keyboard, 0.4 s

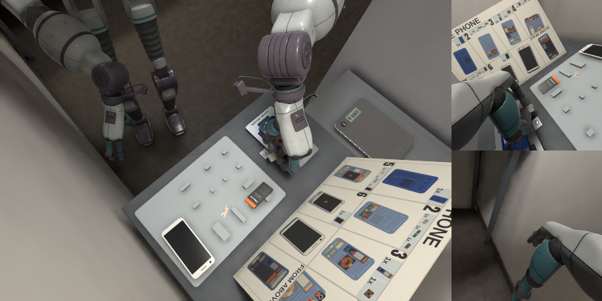R -323 909 402, 1 100 0, -22 0 -98, 119, tips 21 -14 152, 30 130 154, 6 130 154. L 160 607 234, -8 100 -5, -55 0 84, 6, tips 24 -39 133, 27 -74 135, 9 -56 78. Base. Camera 1482, 5 93 38, 100 -5 0

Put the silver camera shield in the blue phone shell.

L> d44 f1 w17 q11 x6
